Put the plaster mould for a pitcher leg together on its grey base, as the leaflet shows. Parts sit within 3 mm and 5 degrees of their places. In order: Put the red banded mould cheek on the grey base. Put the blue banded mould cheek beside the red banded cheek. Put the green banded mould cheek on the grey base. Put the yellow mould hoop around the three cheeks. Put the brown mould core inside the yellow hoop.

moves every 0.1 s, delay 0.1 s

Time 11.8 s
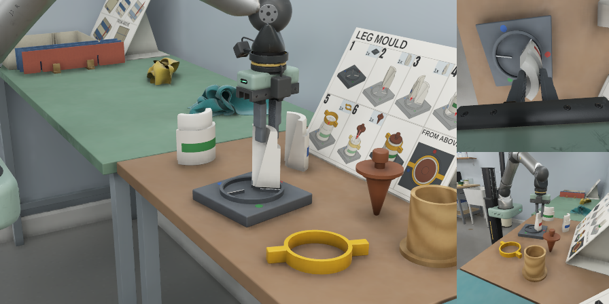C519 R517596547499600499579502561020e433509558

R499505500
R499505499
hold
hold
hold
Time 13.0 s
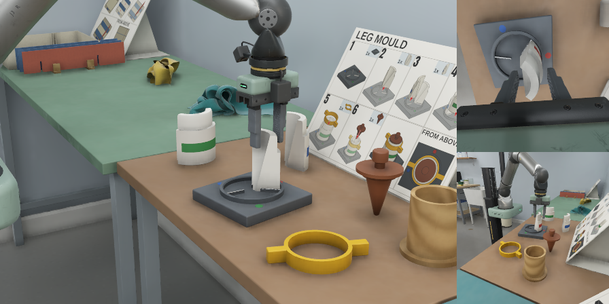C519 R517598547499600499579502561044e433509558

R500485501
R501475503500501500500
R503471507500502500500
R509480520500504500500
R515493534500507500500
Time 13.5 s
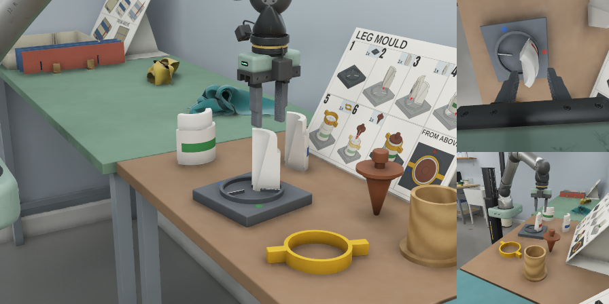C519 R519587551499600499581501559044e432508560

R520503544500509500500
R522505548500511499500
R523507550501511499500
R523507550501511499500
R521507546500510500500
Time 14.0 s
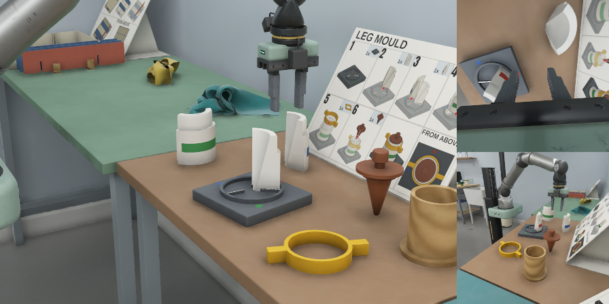C519 R531589577500600500591500541044e441519572

R518506541500509500500
R513505529500506499500
R508502517500504499500
R504501507
hold
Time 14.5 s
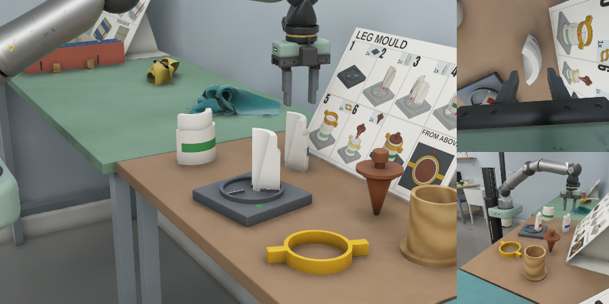C519 R537592591500600499595500531044e448530578

hold
hold
R500507500501499500500
R500515499
R501521499
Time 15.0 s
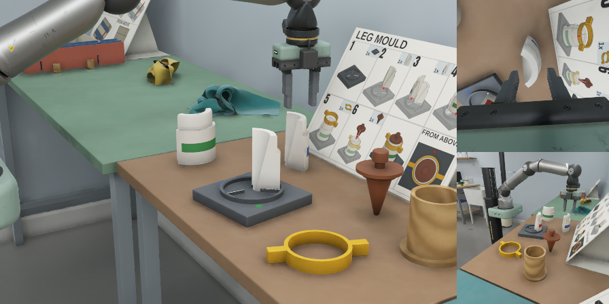C519 R537595591500600500595500532044e448530578

R500524500
R500520500
R500514500
R500507500
hold
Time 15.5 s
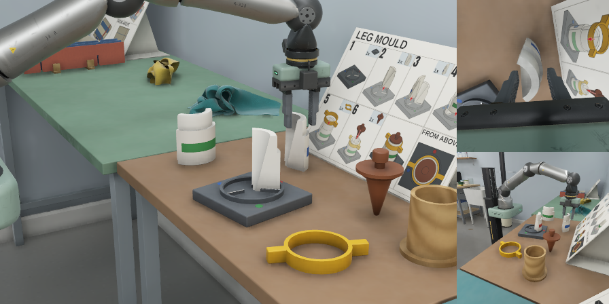C519 R537604590500600500595500532044e448532578

hold
R500500500500500500460
R500500500500500500460
R500500500500500500473
hold
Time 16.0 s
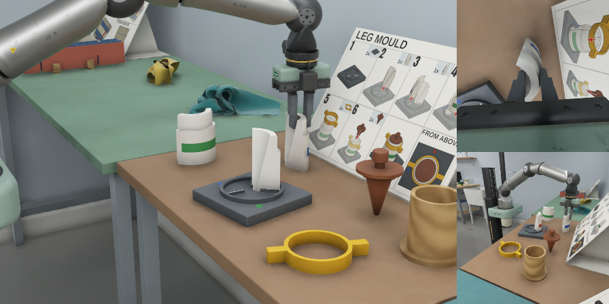C519 R537604591500600500595500532020e448532579

hold
hold
R500491500
R498483499500497499500
R489478496500488499500
R479480493500479500500
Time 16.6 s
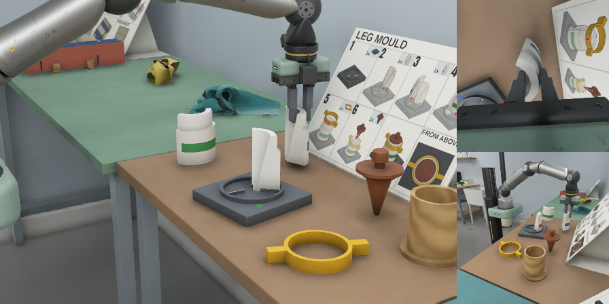C519 R535598590501600500592499540020e446527578

R472486490500470501500
R467493486500463501500
R466496484500460501500
R467495482500460500500
R469496480499460500500e477476478
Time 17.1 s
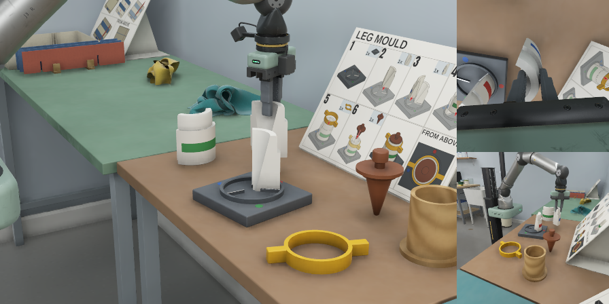C519 R520594583500600500553500585020e435512572

R470497478499459501500e478479478
R473497476500460501500
R475496474500460500500
R476496471499460500500
R478496470499459500500
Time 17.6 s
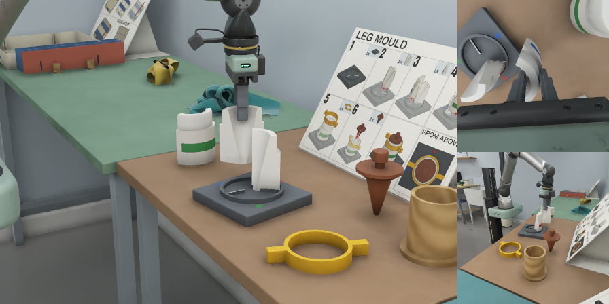C519 R503593568501600499471501596020e420499559

R480497469500459501500
R483497466500461500500
R493500467499467500500
R503502470499475500500
R511505477500486500500
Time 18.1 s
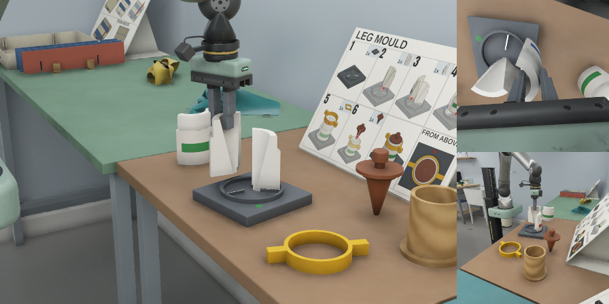C519 R498593551501600499418501558020e415496549

R513504485
R509502494
R503500498
hold
hold
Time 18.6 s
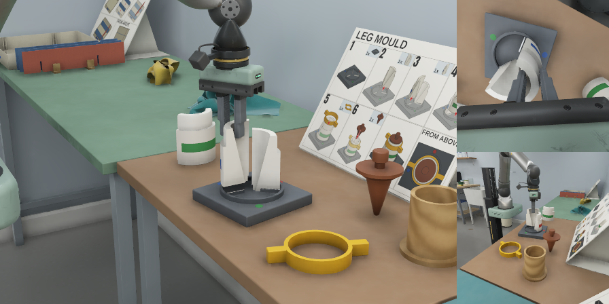C519 R501594547501600499416501555020e418498547

R504502499
R506504498500501500500
R505505499
R501503500
R499501501
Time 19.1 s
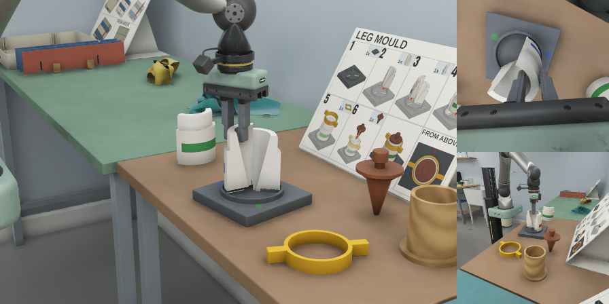C519 R503596546501600499417501555020e420500547

R498500501
R499501501
R500503500
R501504500
R501504499
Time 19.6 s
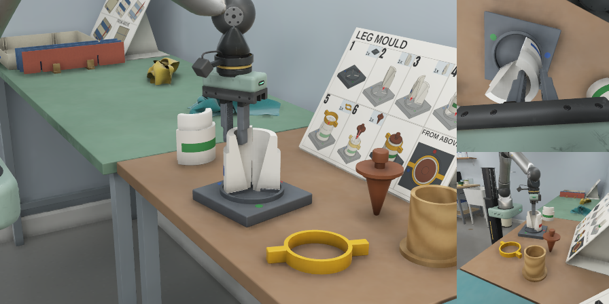C519 R503598546501600499417501555020e421500547

hold
R500500500
hold
hold
R500501500500500500524
hold
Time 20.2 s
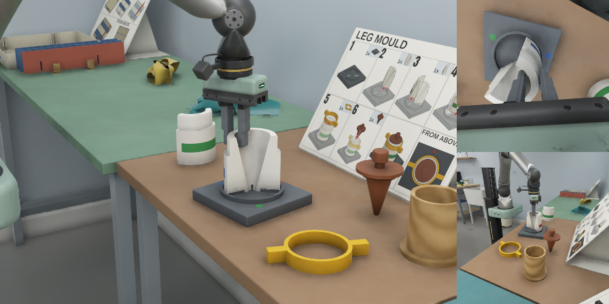C519 R503598546501600499417501555020e421500547

hold
R500500500
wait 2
R500492500
R500483501
R498474504500501500500
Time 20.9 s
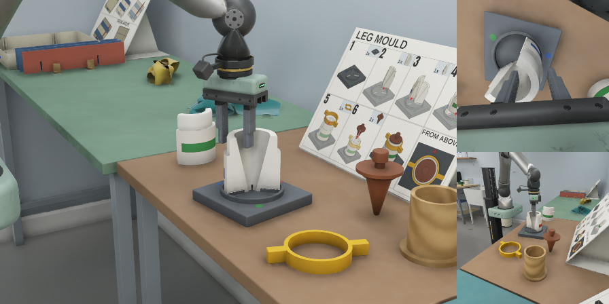C519 R503596546501600499417501555044e420499547

R496471510500502500500
R491480525500505500500
R485495540500508501500
R482503550500510501500
R481505553501511500500
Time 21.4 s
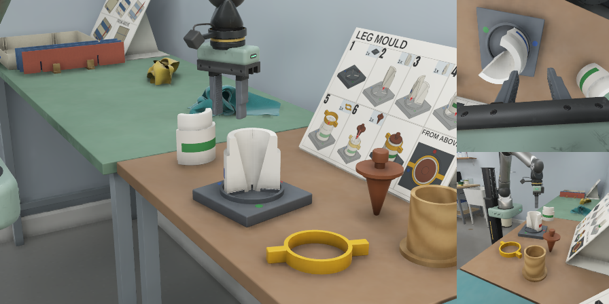C519 R498587560501600499422501563044e413495554

R480506555501511500500
R480506554500511501500
R481506551500510501500
R483506546501509500500
R488504533501506500500e498500507
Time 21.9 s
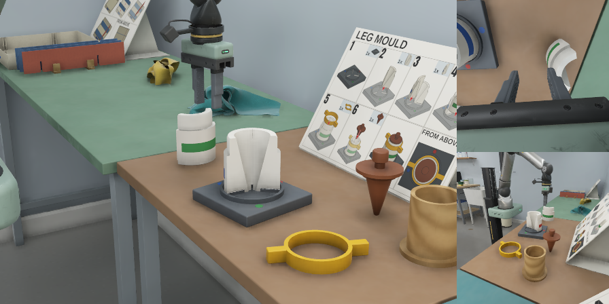C519 R488590586500600499436501576044e410493563

R493502520501504500500
R497501509
hold
hold
hold
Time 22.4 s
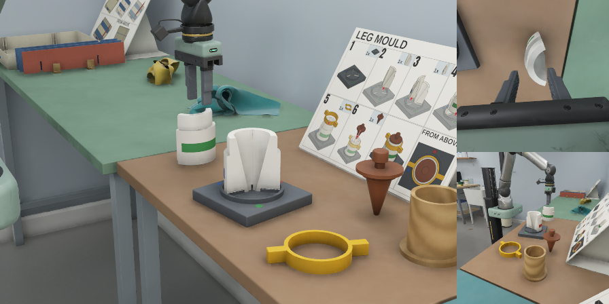C519 R484591596500600500441500581044e409493565

R500508500
R501516500499500501500
R501522500
R500524500
R499521499
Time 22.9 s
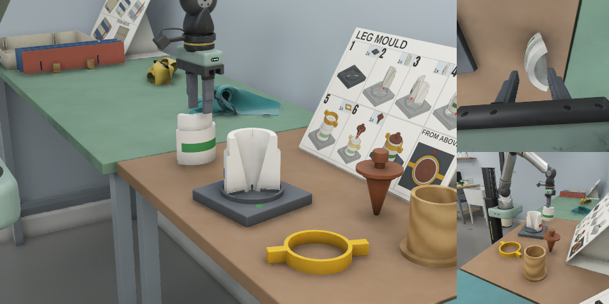C519 R485597596499600500441500581044e412494566

R500514500
R500507500
hold
hold
R500500500500500499460
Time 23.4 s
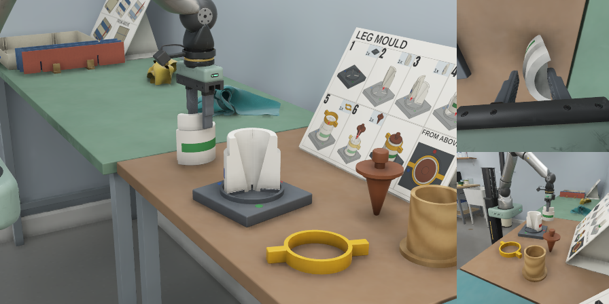C519 R484604596499600500441500581044e415496566

R500500500500500500460
R500500500500500500463
hold
hold
hold
R501492500
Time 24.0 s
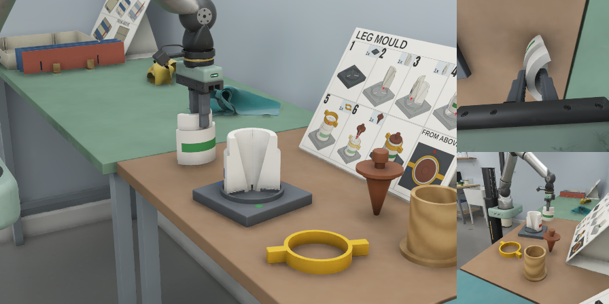C519 R484604596500600500441500581021e415496566

R501482497500501500500
R500472486500503500500
R501466473500504500500
R504465460501506500500
R505468451501508500500
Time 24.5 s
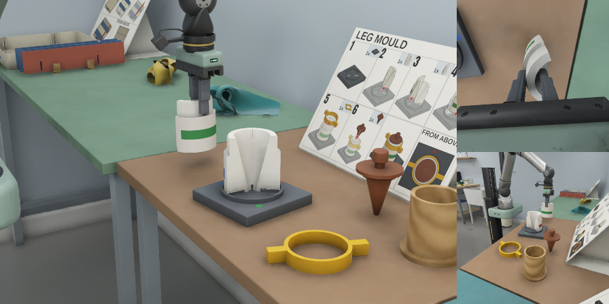C519 R485591588500600500445500583021e407492562

R507469447500509500500
R509469447500509500500
R512470449500509500500
R514470449500510500500
R518469451500510500500
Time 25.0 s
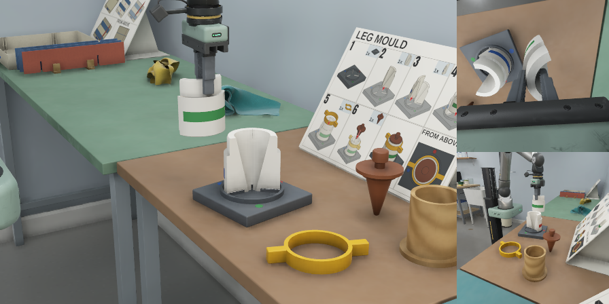C519 R489576562500600501458499591021e404490557

R522470453500509500500
R527472455500509500500
R531478458500509500500
R531496464500508500500
R527518472500508500500
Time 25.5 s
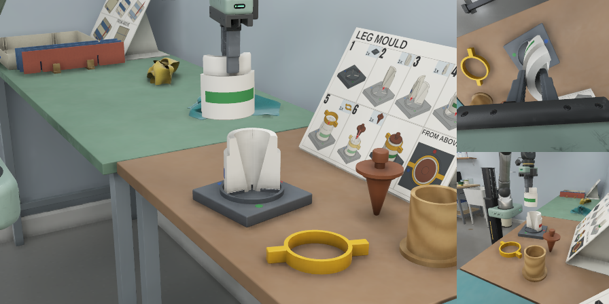C519 R505561535499600501477498597021e418498548

R519539484500506500500e521516488
R512553495500503499500
R505556503500502499500
R501551507
R499538507
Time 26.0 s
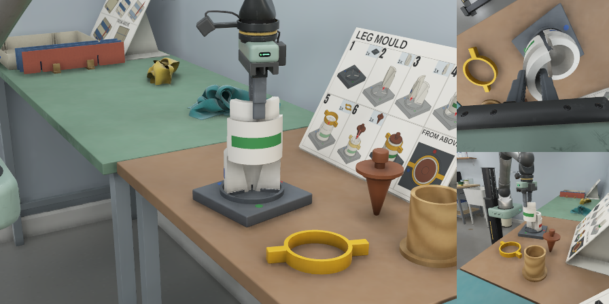C519 R512582529499600502485498599021e426504545

R499523504
R499510502
hold
hold
hold
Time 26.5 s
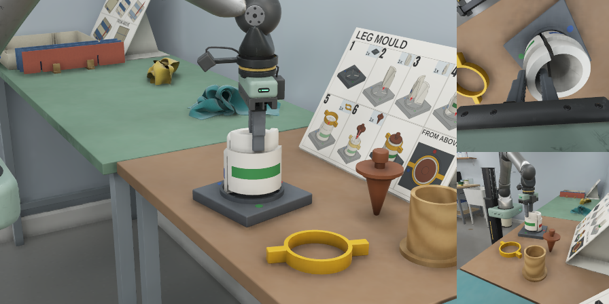C519 R512594531500600502485498599021e428506545

R499502504
R498505507
R499504506
R499502502
R500501500
R500500499
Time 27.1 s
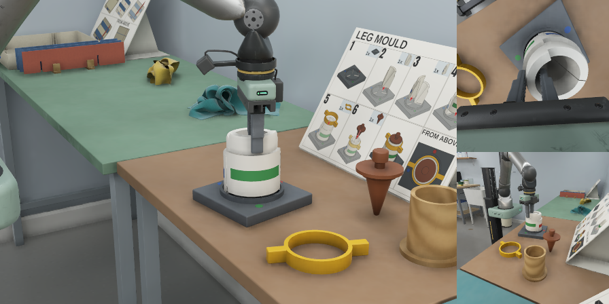C519 R511596533500600501485499599021e428506545

R500501499
R500503500
R500504501
R500504501
R499502501
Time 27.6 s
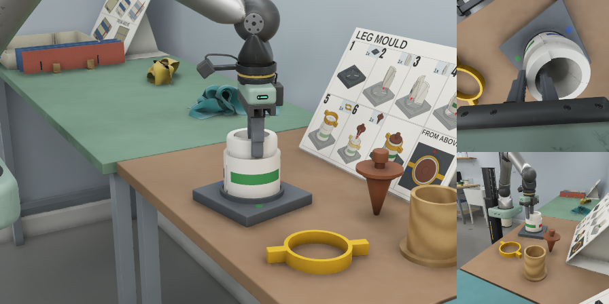C519 R512598533500600502485498599021e428506545

hold
hold
R500499500
hold
hold
hold
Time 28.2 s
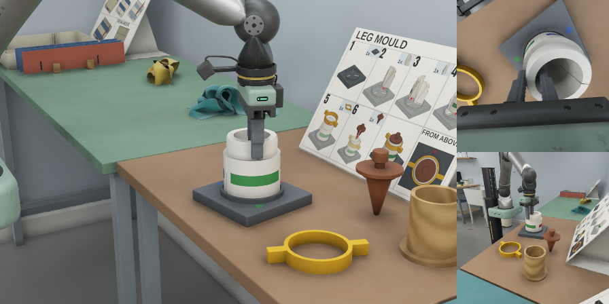C519 R512598533499600502485498599021e429507545

R500500500500500500523
hold
hold
R500500500
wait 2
R500493500
R500485500
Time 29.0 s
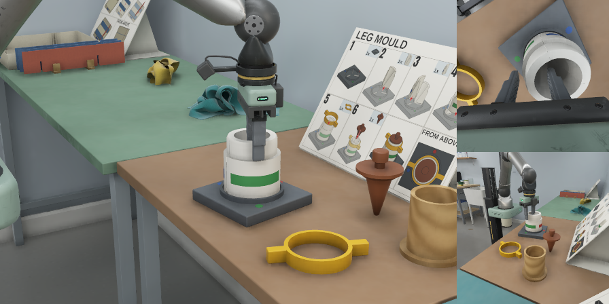C519 R512598533499600502485498599044e428506545

R501474498
R504469494500500499500
R512481485501500496500
R521499475501500494500
R528515466501500492500
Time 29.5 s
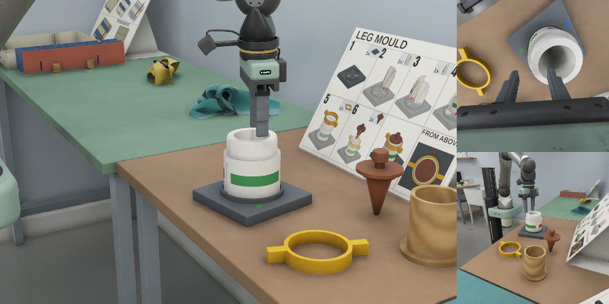C519 R514587530502600502485498599044e427505545

R531524462501500490500
R532527460501500489500
R533527459501500489500
R534527459501500489500
R534527460501500489500
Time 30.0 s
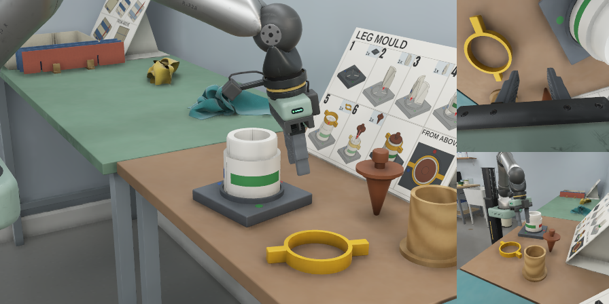C519 R531598509519598504484499599044e436518533

R531526462501500490500
R527523466501500491500
R520516476500500493500
R513510486500500495500
R506504493
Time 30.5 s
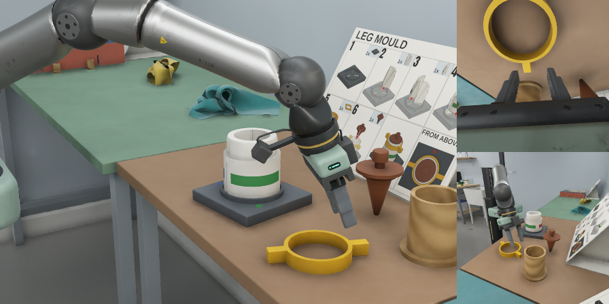C519 R547611490535593506484500599044e444539520

hold
hold
hold
R503507501
R507514502500500499500
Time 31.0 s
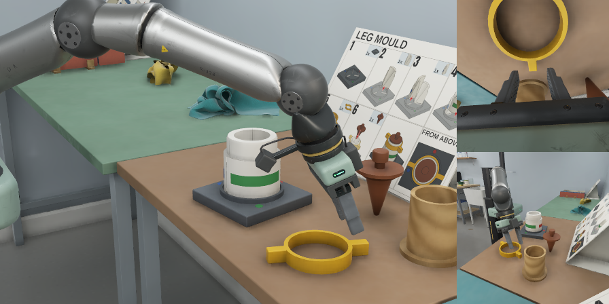C519 R548612489537593506484500599044e445540519

R509521502
R509522502
R508519501
R505513501
R502506500
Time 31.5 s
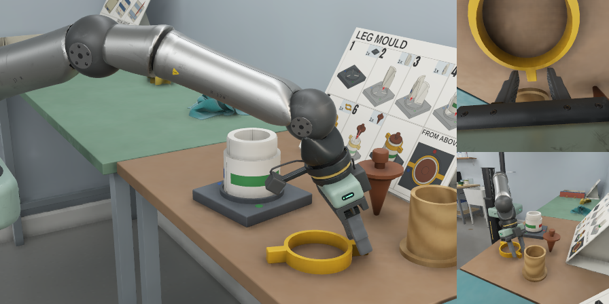C519 R552622490537593506484500599044e448549520

hold
hold
R500500500500499500460
R500500500500499500460
R500500500500500500460
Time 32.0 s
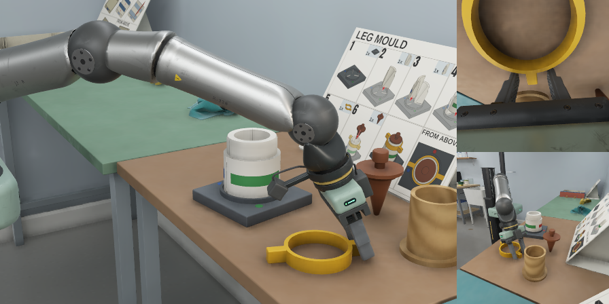C519 R552623490538592507483500599024e448549519

hold
hold
hold
R500493500
R500483500
R498467502500502500500
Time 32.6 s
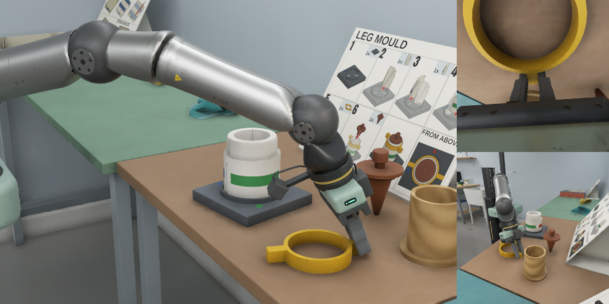C519 R553621490538592506483500599015e448548520

R496455505500504501500
R491449511500508501500
R487449517500513500500
R481453525500520500500
R475462532500526501500
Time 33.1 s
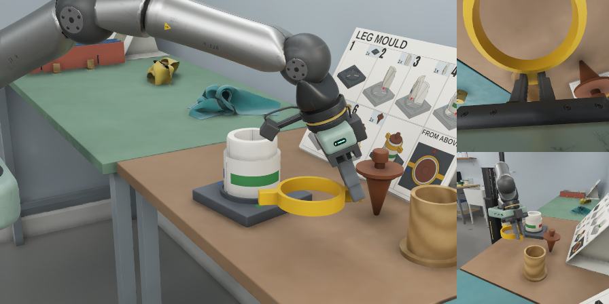C519 R549599495538592502496500600015e443531526

R470473537500530501500
R467481540500533501500
R466490542500534501500
R466496541499533501500
R471499534499528501500
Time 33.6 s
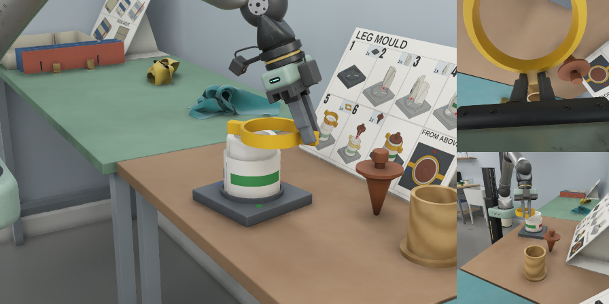C519 R531585517532592479556499583015e428504557

R478501527500522501500
R487507516500514501500
R494510508500506501500
R498508503
hold
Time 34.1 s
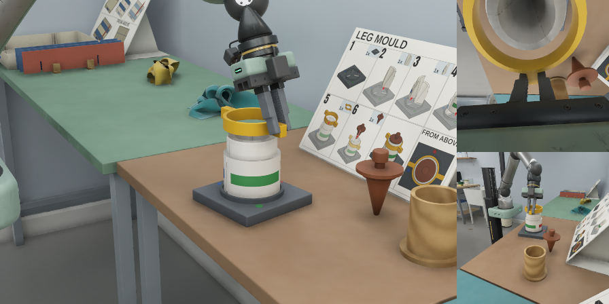C519 R522588527524593470578500563015e425503565

hold
R500500500
hold
R500504500
R500508499
R500511499
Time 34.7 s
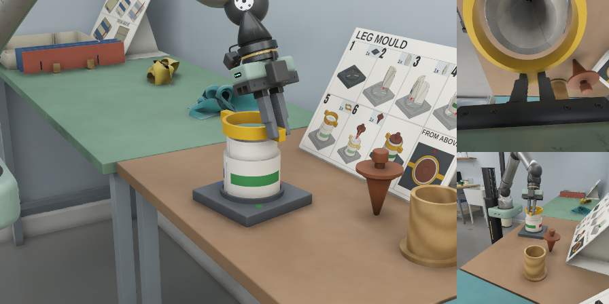C519 R522590527524593470577500563015e426503565

R500511500
R500514500
R500517500
R500515500
R500510500
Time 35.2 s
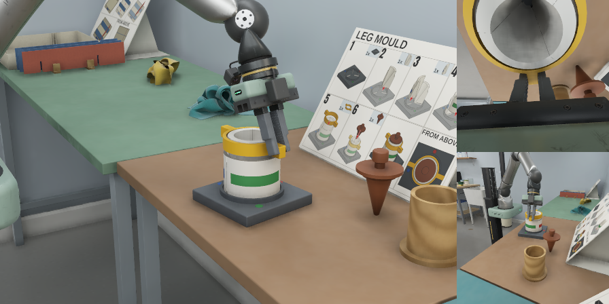C519 R522597527524593470577500563015e428505566

hold
R500501500
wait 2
R500501500500501500529
hold
R500501500500500500500
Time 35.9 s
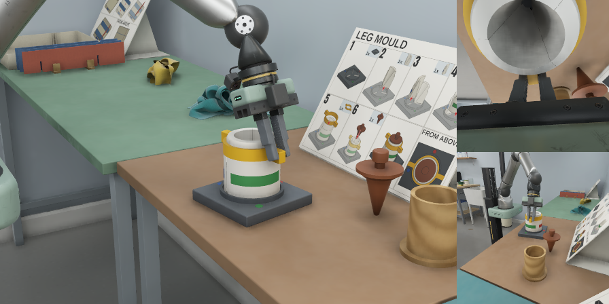C519 R522599527524593470578500563044e429506566

R500500500
hold
hold
R500493500
R501485500
R505476500499499499500
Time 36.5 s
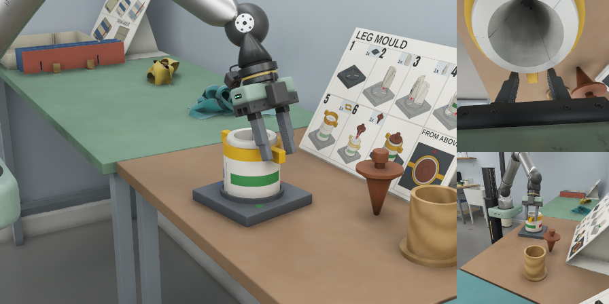C519 R522595527524593470578500563044e428505566

R512473500499497499504
R527481501498493498500
R542493501496489497504
R553502501495487496500
R556503501495486494503
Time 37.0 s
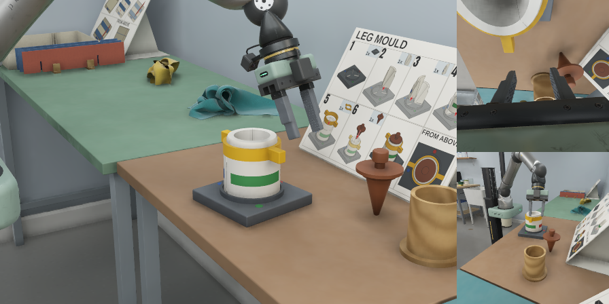C519 R536588528531590470569501572052e432508564

R553503501496486494500
R546503502497488495500
R533502501498492496500
R520501501498495497500
R509500501499497498500
